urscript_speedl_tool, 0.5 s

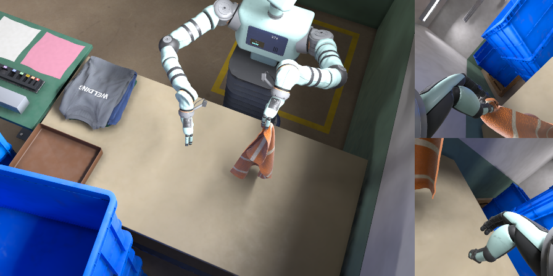R -3 1610 863, 0 100 0, 0 0 -100, 44, tips 13 11 105, 17 68 106, 4 68 105. L 269 1297 755, -7 98 -17, 37 18 91, 1, tips 11 -27 105, 18 -40 105, 3 -42 106. Base. Camera 2671, 4 88 47, 100 -5 0

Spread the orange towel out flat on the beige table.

speedl(in_tool([0.000, 0.000, -0.001, 0.00, 0.00, 0.00]), a=5) # right
rq_move(114) # right
set_thumb([0.000, 0.000, 0.000]) # right
set_index([0.000, 0.000, 0.000]) # right
set_middle([0.000, 0.000, 0.000]) # right
speedl(in_tool([0.001, -0.004, -0.016, 0.00, 0.00, 0.00]), a=5) # left
rq_move(254) # left
set_thumb([0.000, 0.000, 0.000]) # left
set_index([0.000, 0.000, 0.000]) # left
set_middle([0.000, 0.000, 0.000]) # left
set_base([0.000, 0.000, 0.000])
